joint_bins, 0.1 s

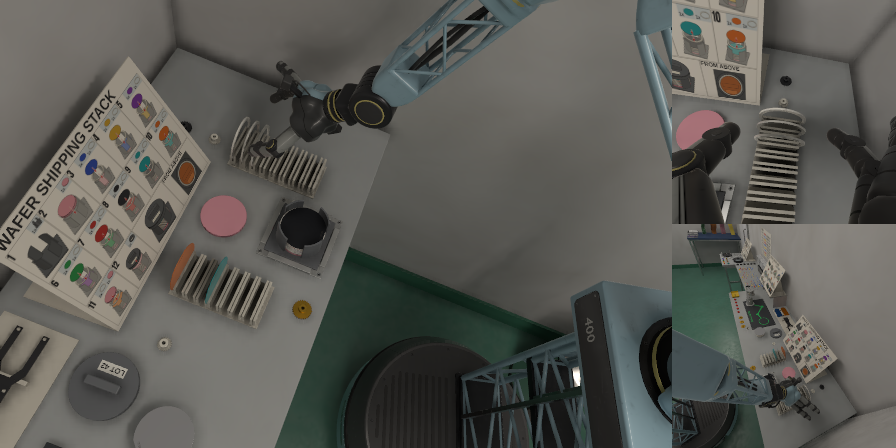R joints 58 58 16 106 -33 -23 79, 683 -488 151, 68 -18 -71, -17 -98 9, 111, tips 0 -68 176, 30 124 157, 0 66 178, -30 125 157. Torso joints 747. Camera 640 159 1008, -13 -45 -88, -98 -9 19

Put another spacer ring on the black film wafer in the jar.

129 135 128 123 125 126 133 187 128 128 128 128 128 128 128 128 128 128 128 128 129
